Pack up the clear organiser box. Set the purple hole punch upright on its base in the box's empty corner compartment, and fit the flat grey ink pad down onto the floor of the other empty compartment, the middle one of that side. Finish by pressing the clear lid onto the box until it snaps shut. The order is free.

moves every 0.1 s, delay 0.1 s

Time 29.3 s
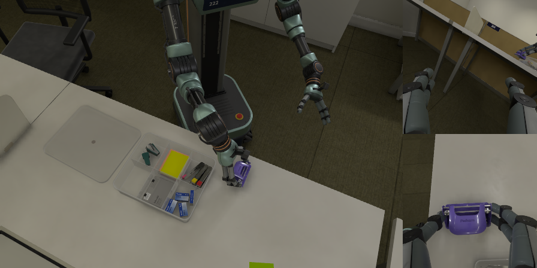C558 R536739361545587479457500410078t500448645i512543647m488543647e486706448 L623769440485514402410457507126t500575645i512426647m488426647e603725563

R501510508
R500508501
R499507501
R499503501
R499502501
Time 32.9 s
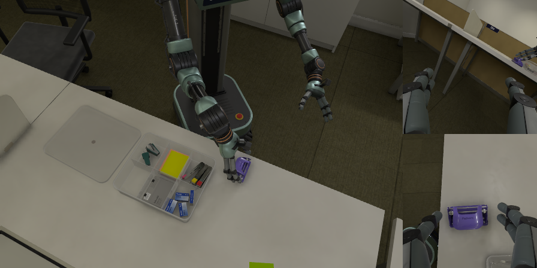C558 R537736366545587479458499409102t500440645i512558647m488559647e486704452 L623761440486514402410457507126t500575645i512426647m488426647e603719563

R499475501e501477499 L500476500e500478499
R499479501e501478500 L500478501e500479499
R500480501e501478500 L499479501e499479498
R500485501e500479501 L499485501e498481495
hold
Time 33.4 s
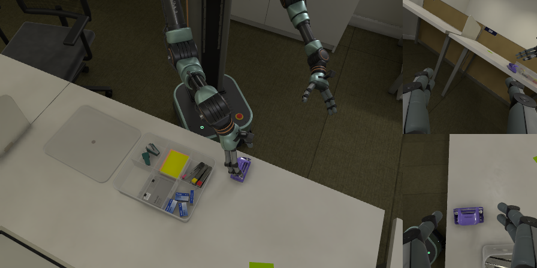C558 R537725366545587478458499409102t500440645i512558647m488559647e486693452 L623749440485514402410457507126t500575645i512426647m488426647e603708564

R499498501
L500499500
hold
hold
R499498499504508502500t500506500i500496500m500495500
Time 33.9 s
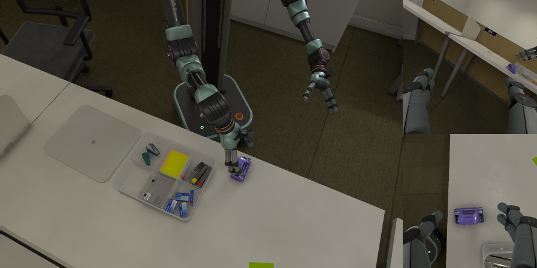C558 R537724366545587479458499409102t500440645i512558647m488559647e486690453 L623749440486514402410457507126t500575645i512426647m488426647e603705563

R498497498510517504500t500513500i500489500m500488500
R498497497515528506500i500489500m500488500
R497496496519538508500t500508500i500489500m500488500
R498496496519545510500t500504500i500489500m500488500
R497495497517547511500t500503500i500489500m500488500
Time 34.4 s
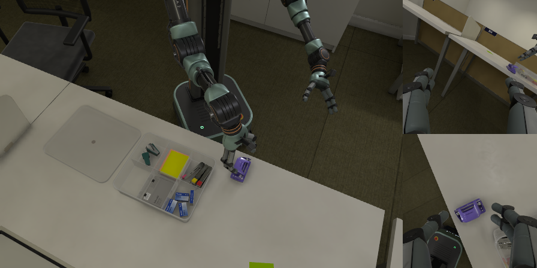C558 R535723364524596485417512445074t500453645i512544647m488543647e494681447 L623749440486514402410457507126t500575645i512426647m488426647e603705563

R497496498513549512500t500505500i500488500m500488500
R496495497510548512500t500508500i500488500m500488500
R496496499506542511500t500509500i500488500m500488500
R496496499503535509500t500512500i500493500m500495500
R497497500501527507500t500512500i500494500m500495500
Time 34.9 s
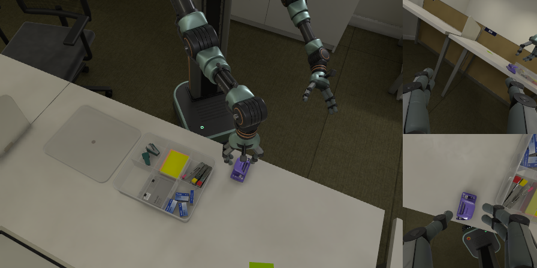C558 R533722363498600493401499515050t500461645i512529647m488528647e501669440 L623749440486514402410457507126t500575645i512426647m488426647e603705563

R497497500500520505500t500512500i500496500m500497500
R498498501499512503500t500502499i500495499m500495499
R499499502499506502500t500502500i500498500m500498500
R499499501500502501500t500503499i500497499m500498499
R499499501500501500500t500510498i500494498m500495498
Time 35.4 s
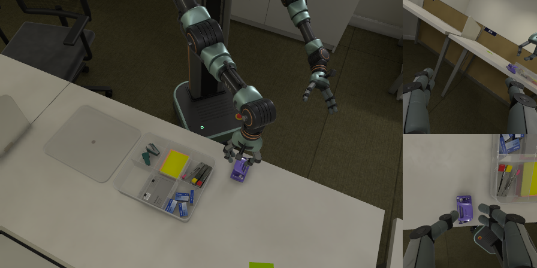C558 R533722363489599495409492540035t500472645i512523647m488523646e504662438 L623749440486514402410457507126t500575645i512426647m488426647e603705563

Rt500501500i500499500m500499500
Rt500504500i500497500m500497500
Rt500498501i500504501m500503501
Rt500499501m500503501
R499499502
R500502505
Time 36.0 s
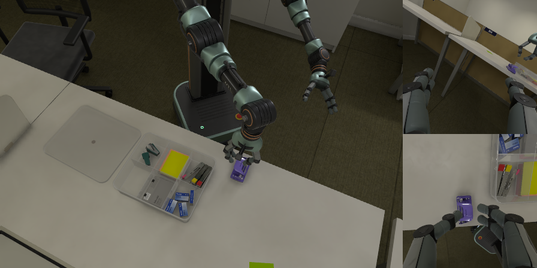C558 R533721363489599495409492541029t500476645i512522646m488522646e504661438 L623749440486514402410457507126t500575645i512426647m488426647e603705563

R501506508
R502513510500501500500
R502518510
R502521509
R502523508500501499500
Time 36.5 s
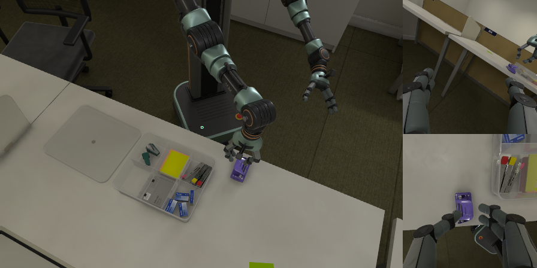C558 R534727366489599495409492542031t500476646i512524646m488524647e505666441 L623749440485514402410457507126t500575645i512426647m488426647e603705563

R501522507
R500520506
R500515504500500500500
R500510502
R499504501
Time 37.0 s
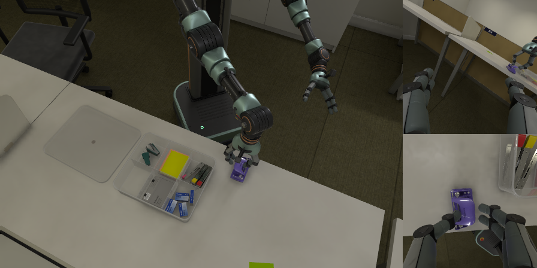C558 R535738369489599495410492542031t500475646i512524646m488524647e505668442 L623749440486514402410457507126t500575645i512426647m488426647e603705563

hold
hold
hold
Rt500505500i500495500m500495500
hold
Rt500505500m500495500
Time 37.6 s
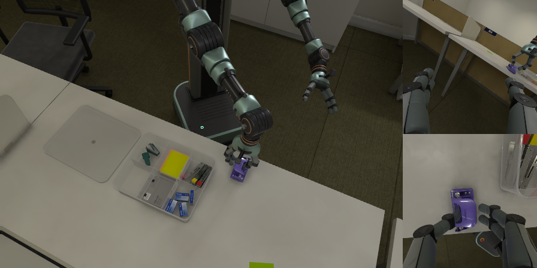C558 R535739369490599495410492542028t500477646i512522646m488522647e505668442 L623749440486514402410457507126t500575645i512426647m488426647e603705563

Rt500501500i500499500m500499500
Rt500505498i500497499m500496499
Rt500509497i500494498m500493498
Rt500512496i500492497m500491497
Rt500511496
Rt500511496i500492498m500491497
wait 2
R499491501
R497483500
R489470496500499500500
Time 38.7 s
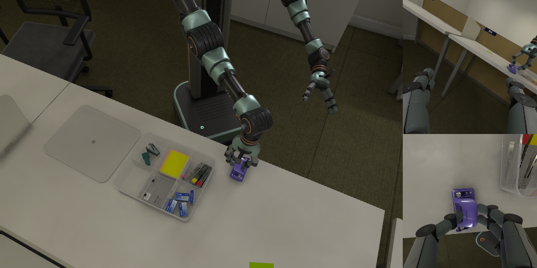C558 R535738369489599496410492542023t500480645i512520646m488520647e505668442 L623749440485514402410457507126t500575645i512426647m488426647e603705563

R478462492501497500500
R466460488501496499500
R455462486500496499500
R448469486
R446476488
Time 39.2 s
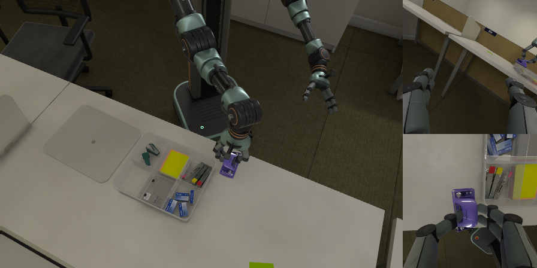C558 R522721364491599495408493538023t500480645i512520646m488520647e498671440 L623749440485514402410457507126t500575645i512426647m488426647e603705563

R442482489501500500500
R441487491
R439491492500501500500
R440495494
R439499495500502501500
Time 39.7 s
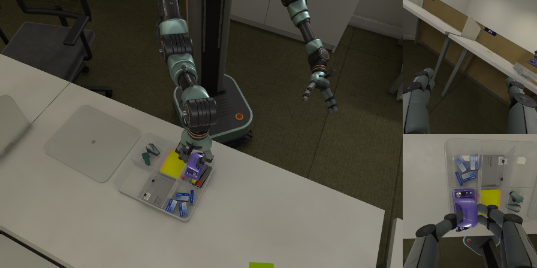C558 R493713358491599496408493538023t500480645i512520646m488520647e480673436 L623749440485514402410457507126t500575645i512426647m488426647e603705563

R438501496
R440505497
R442507498499501500500
R449509499499502500500
R457510500
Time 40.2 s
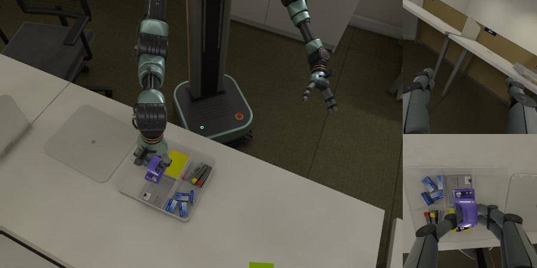C558 R462715356490599496409493540023t500480645i512520646m488520647e461673436 L623749440485514402410457507126t500575645i512426647m488426647e603705563

R470508500500501501500
R480506500
R488503500
R493501501
R498499501499500500500
